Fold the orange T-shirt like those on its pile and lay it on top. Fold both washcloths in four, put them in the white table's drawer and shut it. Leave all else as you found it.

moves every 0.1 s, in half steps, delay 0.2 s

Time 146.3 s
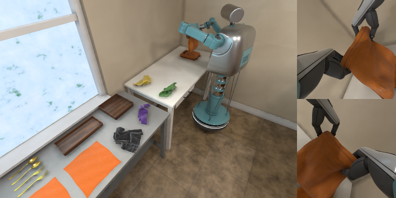C540 R638655745473595513415470544002t514540623i521557625m504558625e727662734 L611655722492596528525530408000t515454622i523442626m505445625e577600628

hold
hold
hold
hold
hold
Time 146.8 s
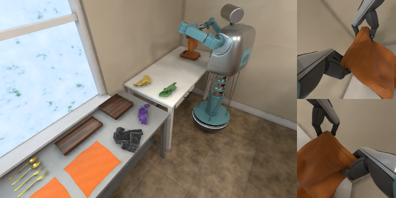C540 R637655745474596513415470544002t514540623i521557625m504558625e727662734 L611655721492596529525530408000t515454622i523442626m505445625e577600627

hold
hold
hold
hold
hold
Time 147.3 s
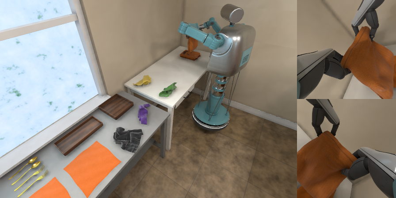C540 R637655745474596513415470544002t514540623i521557625m504558625e727662734 L611655721492596529525530408000t515454622i523442626m505445625e577600627

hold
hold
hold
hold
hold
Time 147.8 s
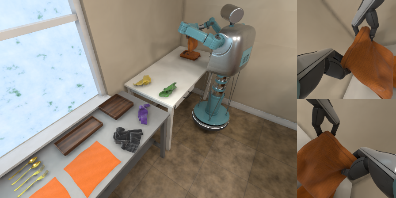C540 R637655745474596513415470544002t514540623i521557625m504558625e727662734 L611655721492596529525530408000t515454622i523442626m505445625e577600627

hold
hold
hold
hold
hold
